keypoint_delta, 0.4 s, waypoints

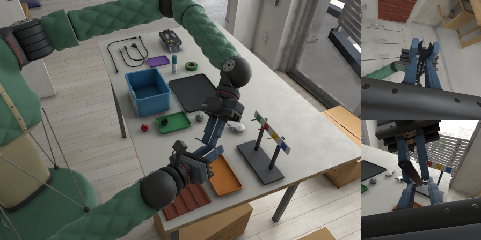R 97 579 488, 71 11 70, 68 -38 -63, 27. L 82 548 489, -37 57 -74, 67 -39 -63, 17. Camera 767, 0 69 72, 100 0 0

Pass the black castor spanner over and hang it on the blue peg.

R499500501519490482484509515 L502498503523487480479513522
